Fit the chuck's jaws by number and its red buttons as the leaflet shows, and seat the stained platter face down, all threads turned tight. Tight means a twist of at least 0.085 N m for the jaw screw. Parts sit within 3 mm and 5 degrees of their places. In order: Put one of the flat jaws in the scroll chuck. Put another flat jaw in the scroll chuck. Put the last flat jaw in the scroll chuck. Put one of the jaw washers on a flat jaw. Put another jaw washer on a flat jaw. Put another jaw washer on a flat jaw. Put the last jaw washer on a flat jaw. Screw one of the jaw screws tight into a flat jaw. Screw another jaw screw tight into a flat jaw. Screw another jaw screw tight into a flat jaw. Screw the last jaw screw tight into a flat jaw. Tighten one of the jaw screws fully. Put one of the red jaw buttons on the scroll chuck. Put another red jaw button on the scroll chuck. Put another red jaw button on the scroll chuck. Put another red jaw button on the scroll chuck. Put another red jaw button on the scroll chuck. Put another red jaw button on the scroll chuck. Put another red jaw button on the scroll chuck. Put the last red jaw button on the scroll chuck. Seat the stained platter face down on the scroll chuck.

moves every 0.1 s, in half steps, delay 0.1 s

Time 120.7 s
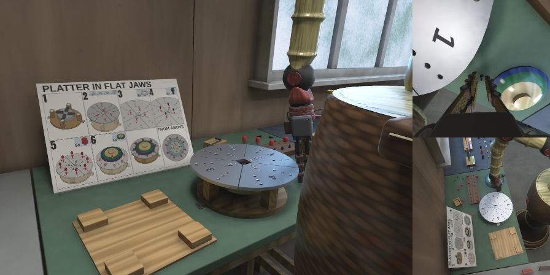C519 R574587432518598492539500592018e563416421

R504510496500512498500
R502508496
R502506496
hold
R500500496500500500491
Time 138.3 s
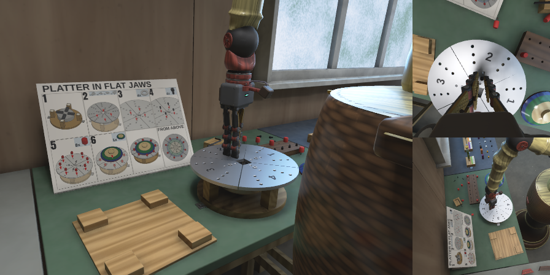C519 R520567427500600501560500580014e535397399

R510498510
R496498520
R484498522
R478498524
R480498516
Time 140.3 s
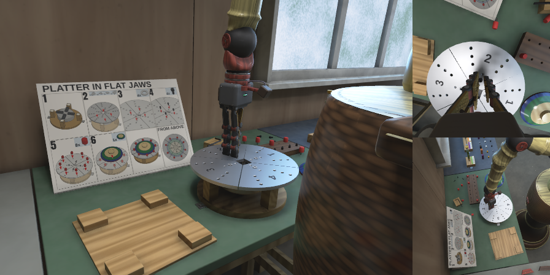C519 R519567429500600500560500580013e535398400

hold
hold
hold
hold
hold
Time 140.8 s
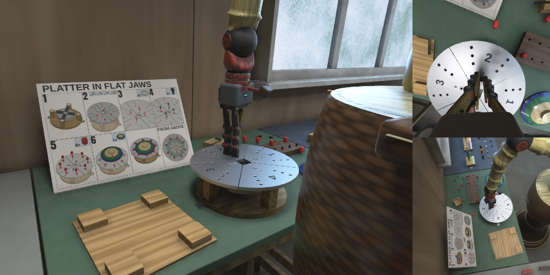C519 R519567428500600500560500580006e535398399

hold
hold
hold
R500496500500530502500
R500496500500560502500
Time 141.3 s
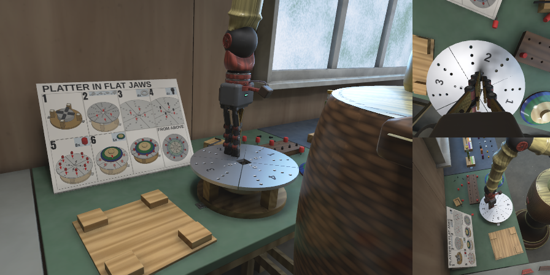C519 R519567428500600500560500580004e535398400

R500496500500578500500
R500496500500580500500
R500496500502582500500
R500496500502582500500
R500496500500582500500
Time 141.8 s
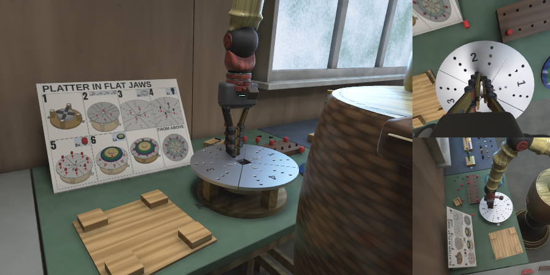C519 R520567428500600500596500527005e535398399

R500496500500582502500
R498496502500582502500
R498496502502582500500
R498496502502582500500
R496496504502582502500
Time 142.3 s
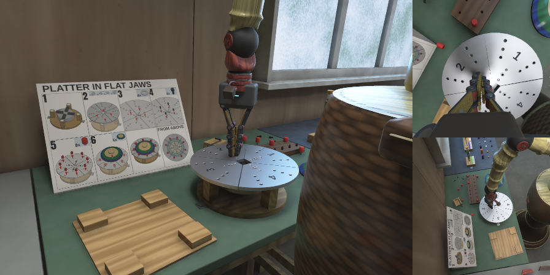C519 R520567427501600500591499459000e535398399

R496496504502582502500
R496496506502576502500
R496496508502550502500
R498496508
hold
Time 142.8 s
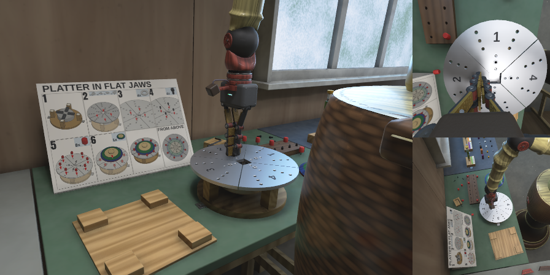C519 R520567427500600499556499417000e535398399

hold
R498496508504526500510
R498496508504552500507
R498492508504568500500
R498486508504568502500
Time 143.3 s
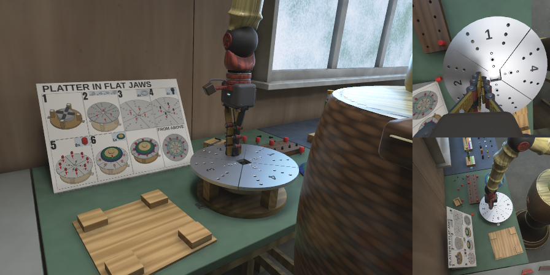C519 R520567427501600499536499407000e535398399

R498480508504570502500
R502476506502564502500
R506484498500542500500
R504490496500518500500
R500496498
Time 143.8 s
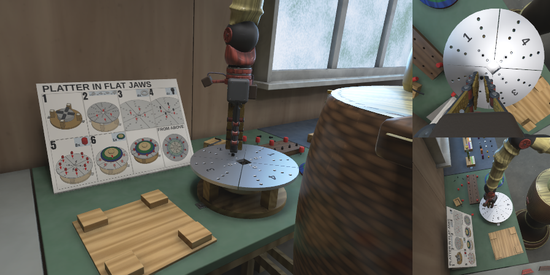C519 R519564428500600500489500401013e536396397

hold
hold
hold
hold
R508484504502498500505
R514476516502494500500
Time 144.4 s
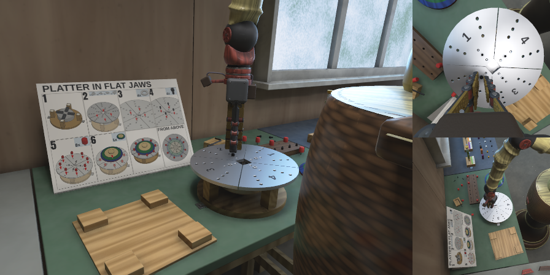C519 R519564428500600500488500401013e536396397

R528478546502486498500
R543490574502478496500
R555498597502474496500
R559498603502472496500
R559496603504470494500
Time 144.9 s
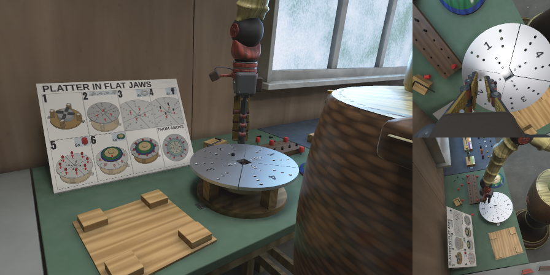C519 R527561441502600501502501400018e543396401

R559496601504470494500
R559496601504470494500
R559496603504470494500
R557498603504470494500
R557498603506470494500
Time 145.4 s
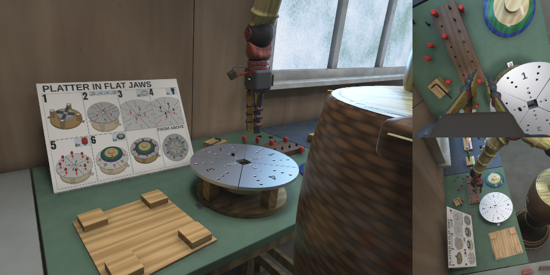C519 R541561467505600504527502404018e553402411

R557496603506470494500
R557496601506470494500
R557496603506470496500
R557498601504470496500
R555498601504470494500
